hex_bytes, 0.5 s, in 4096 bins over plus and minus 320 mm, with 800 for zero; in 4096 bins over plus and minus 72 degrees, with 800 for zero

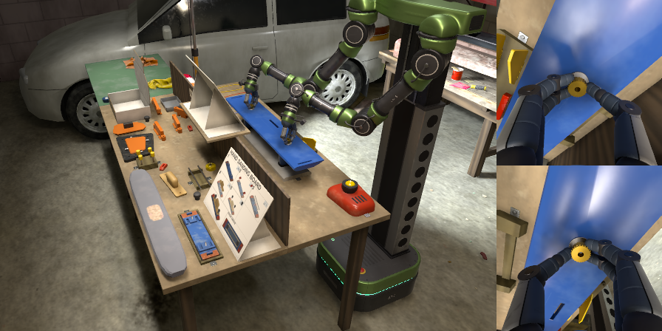R 4 1017 2192, 0 100 0, 56 0 83, 17, tips 0 -17 144, 12 17 146, -12 17 146. L 179 1016 1795, 0 100 1, -57 0 -82, 16, tips 0 17 144, 12 -16 146, -12 -17 146. Base. Camera 1154, -1 54 84, 100 1 0

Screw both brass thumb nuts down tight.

7FC7FE7FF7FC8048D1FD68008008008008008008008008007FE7FF8007FF7FF8CFFE4800800800800800800800800800800800800
